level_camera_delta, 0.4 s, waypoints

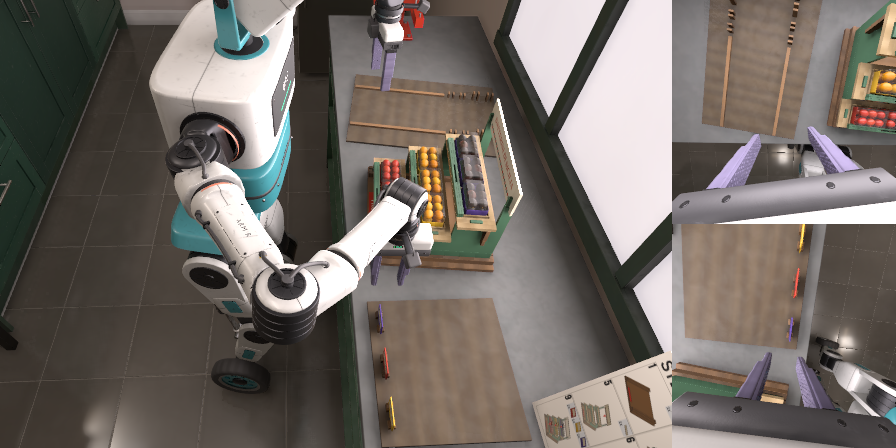R 142 881 540, 0 100 1, -100 0 -2, 45. L 149 787 1122, 0 100 0, 21 0 -98, 86. Base. Camera 1816, 3 79 61, 100 -4 0

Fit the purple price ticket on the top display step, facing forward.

R492520450500498500495 L500500500500500500500 B500500500
